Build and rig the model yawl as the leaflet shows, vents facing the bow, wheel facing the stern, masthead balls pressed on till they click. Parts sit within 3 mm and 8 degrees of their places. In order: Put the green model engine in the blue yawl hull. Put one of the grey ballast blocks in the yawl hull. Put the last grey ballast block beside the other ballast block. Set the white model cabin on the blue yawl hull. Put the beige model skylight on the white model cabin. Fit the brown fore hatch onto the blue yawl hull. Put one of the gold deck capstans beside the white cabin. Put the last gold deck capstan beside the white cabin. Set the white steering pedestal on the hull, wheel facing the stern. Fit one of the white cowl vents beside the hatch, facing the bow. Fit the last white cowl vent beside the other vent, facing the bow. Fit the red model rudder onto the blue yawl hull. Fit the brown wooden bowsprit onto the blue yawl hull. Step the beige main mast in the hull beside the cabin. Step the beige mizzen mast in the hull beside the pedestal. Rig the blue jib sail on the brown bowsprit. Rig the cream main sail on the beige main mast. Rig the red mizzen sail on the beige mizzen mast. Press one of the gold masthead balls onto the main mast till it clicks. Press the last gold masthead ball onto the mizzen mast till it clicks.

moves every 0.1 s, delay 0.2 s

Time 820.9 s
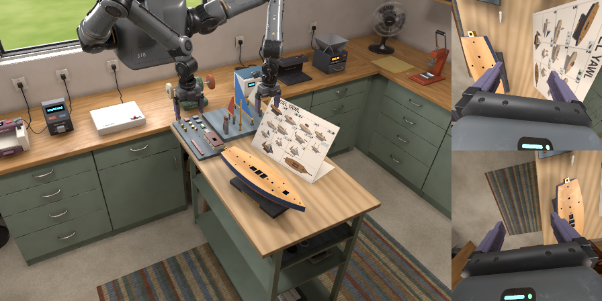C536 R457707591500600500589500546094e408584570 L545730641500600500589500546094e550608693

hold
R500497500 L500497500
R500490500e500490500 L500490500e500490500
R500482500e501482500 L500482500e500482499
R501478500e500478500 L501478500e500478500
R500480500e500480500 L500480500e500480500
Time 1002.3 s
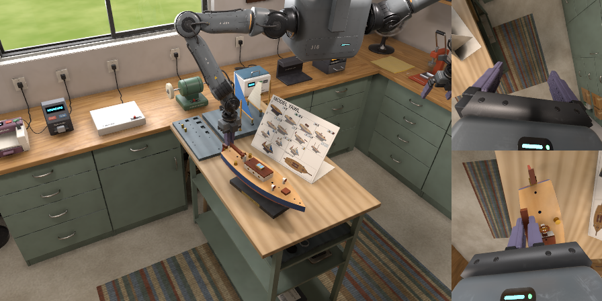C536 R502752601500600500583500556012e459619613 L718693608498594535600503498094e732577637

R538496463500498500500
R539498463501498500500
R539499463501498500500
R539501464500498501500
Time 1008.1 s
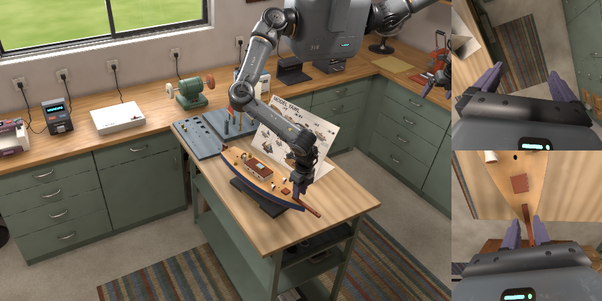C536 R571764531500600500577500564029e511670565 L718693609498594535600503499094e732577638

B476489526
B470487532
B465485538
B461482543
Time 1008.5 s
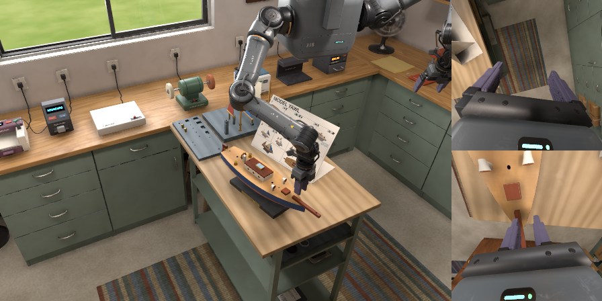C536 R573764537500600500572500569029e511670567 L715693625495594534600503506094e727577654

B457480548
B453478552
B449476556
B446474559
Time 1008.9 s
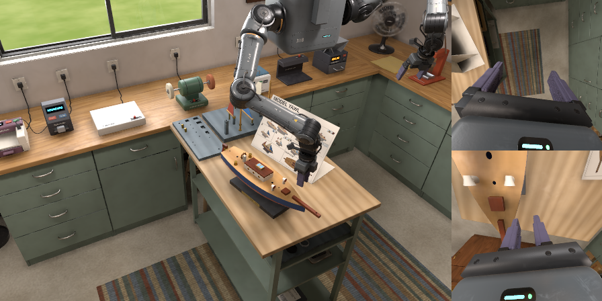C536 R577764550500600500562500578029e511670571 L705693657490594533598503520094e714577685

B444472562
B441471565
B439470568
B437469570
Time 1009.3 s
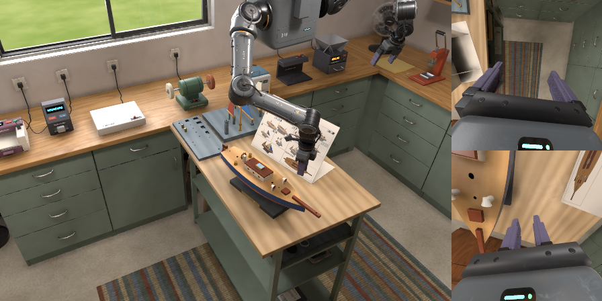C536 R579764569500600500546500589029e511670576 L685693697484594531593503538094e690577725

B436469571
B436469571
B435468572
B435468572
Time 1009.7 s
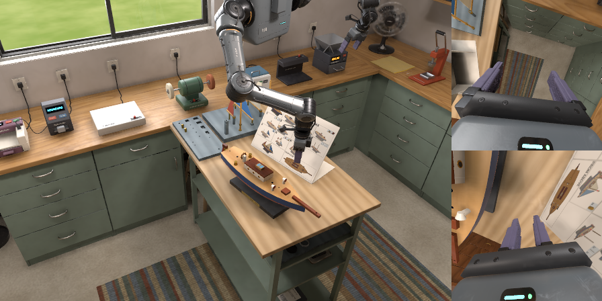C536 R577764590500600500526500597029e509670583 L653693739478594527582503557094e652577767

B436468571
B438469570
B440470568
B441471565
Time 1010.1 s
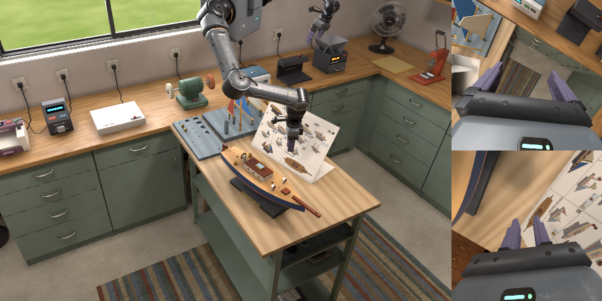C536 R572764609500600500507500600029e506670589 L617693769473594522570503572094e605577800

B443473562
B446475560
B450476556
B454478552
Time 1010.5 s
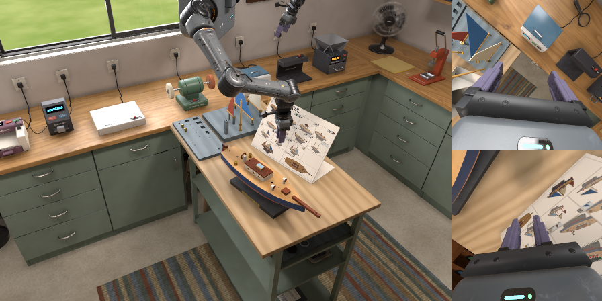C536 R562764626500600500487500599029e502670593 L574693792469594516554503584094e556577820

B458480547
B461482542
B466485537
B471487532
